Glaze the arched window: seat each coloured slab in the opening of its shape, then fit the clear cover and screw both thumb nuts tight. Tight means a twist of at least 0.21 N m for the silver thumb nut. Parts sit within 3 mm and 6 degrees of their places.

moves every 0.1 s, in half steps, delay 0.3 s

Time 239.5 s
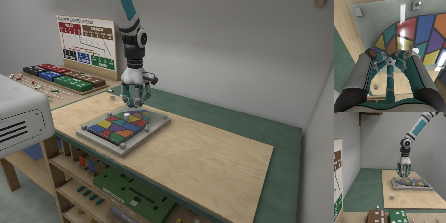C526 R473586443499600500400499504022t500481646i518494645m512516646r489515646l482494646e447445380

R527510441498456500500
R513512471498478500500
R503510490
hold
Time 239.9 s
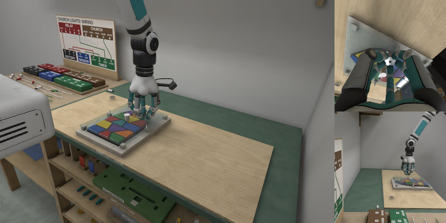C526 R484586420500600501414500449022t500481646i518494645m512516646r489515646l482494646e453440370

hold
hold
hold
R502500498
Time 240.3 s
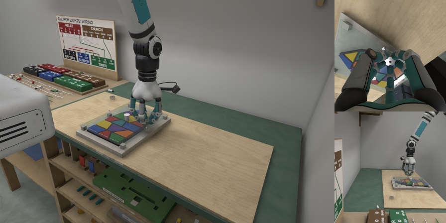C526 R486589415499600500423499436022t500481646i517494646m512516646r489515646l482494646e454440370

R502500500
R502502500
R502504498
R502506498
R500506498
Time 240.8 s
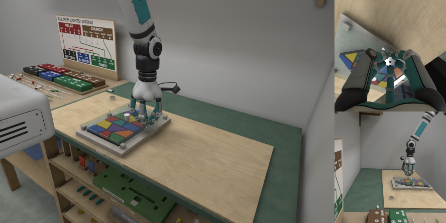C526 R487589415500600500423499436022t500481646i517494646m512516646r489515646l482494646e455440370

R500506498
R500506498
R500506498
hold
